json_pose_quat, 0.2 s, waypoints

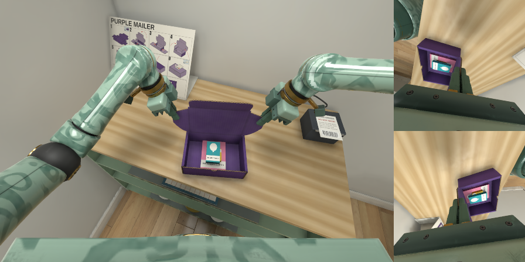R 468 -208 966, 8 34 -94, -98 18 -2, 2. L 493 72 965, 1 -35 -94, 100 -1 2, 2. Base. Head 0 55. Camera 126 0 1400, 57 0 -82, 0 -100 0
{"right": {"position": [0.468, -0.208, 0.966], "rotation": [0.140, -0.633, 0.754, 0.106], "gripper": 0.002}, "left": {"position": [0.493, 0.072, 0.965], "rotation": [0.129, 0.701, 0.691, -0.119], "gripper": 0.002}, "base": [0.000, 0.000, 0.000], "head": [0.002, 0.961]}

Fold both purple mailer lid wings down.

{"right": {"position": [0.460, -0.206, 0.967], "rotation": [0.155, -0.577, 0.797, 0.091], "gripper": 0.000}, "left": {"position": [0.486, 0.071, 0.964], "rotation": [0.143, 0.643, 0.745, -0.109], "gripper": 0.000}}
